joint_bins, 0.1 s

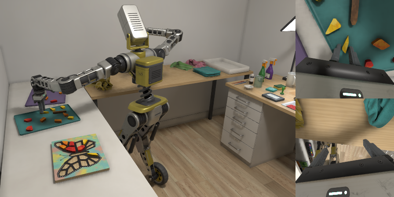R joints -8 110 27 121 -64 95 -142, 321 -337 257, 0 0 -100, 0 -100 0, 110. L joints 20 77 -23 79 78 -86 -140, 378 554 28, 0 0 -100, -71 70 0, 25. Torso joints 393. Base. Camera -1119 1179 750, 62 -68 -39, -74 -67 1

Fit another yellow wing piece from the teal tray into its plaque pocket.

128 128 128 128 128 128 128 255 128 128 128 128 128 128 128 59 128 128 128 128
